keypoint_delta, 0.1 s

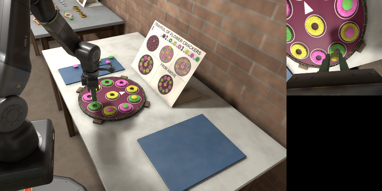R -196 670 802, 0 100 1, 25 1 -97, 24. Base. Camera 739, 3 63 77, 100 -4 0

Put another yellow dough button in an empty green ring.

R502510490502499494500499503 B500500500
